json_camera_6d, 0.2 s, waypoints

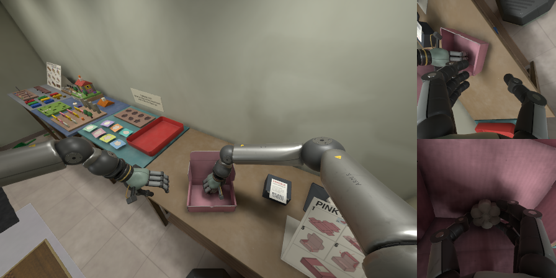R 24 267 764, -16 62 77, -96 10 -28, 47, tips 0 -33 145, 23 26 146, 0 31 146, -23 23 146. L -209 210 577, 49 59 65, -85 49 19, 65, tips 0 42 145, 23 -40 146, 0 -40 146, -23 -41 146. Base. Head 0 41. Camera 736, 0 -75 -66
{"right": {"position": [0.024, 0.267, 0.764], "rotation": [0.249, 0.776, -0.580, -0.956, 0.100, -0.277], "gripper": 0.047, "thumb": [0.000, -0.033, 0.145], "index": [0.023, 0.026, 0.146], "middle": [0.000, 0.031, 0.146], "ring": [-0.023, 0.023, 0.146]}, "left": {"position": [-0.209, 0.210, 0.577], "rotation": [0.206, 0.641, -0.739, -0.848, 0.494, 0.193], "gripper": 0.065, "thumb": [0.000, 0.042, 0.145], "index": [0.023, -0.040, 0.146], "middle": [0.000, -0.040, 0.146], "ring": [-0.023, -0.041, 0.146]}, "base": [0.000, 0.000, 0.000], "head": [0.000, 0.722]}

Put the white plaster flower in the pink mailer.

{"right": {"position": [0.025, 0.266, 0.764], "rotation": [0.249, 0.776, -0.580, -0.956, 0.099, -0.277], "gripper": 0.032, "thumb": [0.000, -0.023, 0.142], "index": [0.023, 0.020, 0.144], "middle": [0.000, 0.026, 0.145], "ring": [-0.023, 0.017, 0.145]}, "left": {"position": [-0.209, 0.210, 0.576], "rotation": [0.205, 0.641, -0.739, -0.848, 0.494, 0.193], "gripper": 0.065, "thumb": [0.000, 0.042, 0.145], "index": [0.023, -0.040, 0.146], "middle": [0.000, -0.041, 0.146], "ring": [-0.023, -0.041, 0.146]}, "base": [0.000, 0.000, 0.000], "head": [0.000, 0.724]}
